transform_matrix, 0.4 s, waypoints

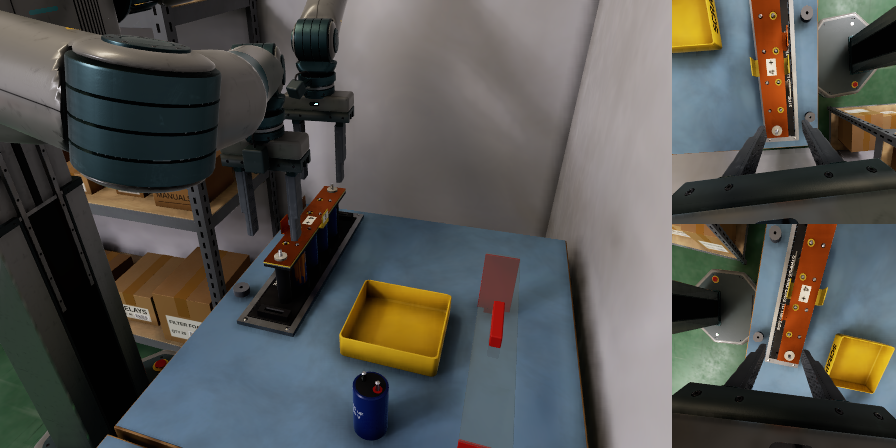R 434 -32 144, 0 0 -100, 100 -4 0, 66. L 459 192 144, 0 0 -100, -100 4 0, 66. Base. Camera 699 -665 557, -21 83 -52, 97 22 -3
right matrix: 0.040 0.999 -0.004 0.434 0.999 -0.040 -0.002 -0.032 -0.002 -0.004 -1.000 0.144; gripper: 0.066
left matrix: -0.036 -0.999 -0.005 0.459 -0.999 0.036 -0.001 0.192 0.002 0.005 -1.000 0.144; gripper: 0.066
base: 0.000 0.000 0.000

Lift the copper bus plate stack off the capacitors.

right matrix: 0.113 0.994 0.002 0.450 0.994 -0.113 0.002 -0.032 0.002 0.002 -1.000 0.096
left matrix: -0.110 -0.994 0.004 0.474 -0.994 0.110 0.000 0.188 -0.001 -0.004 -1.000 0.095
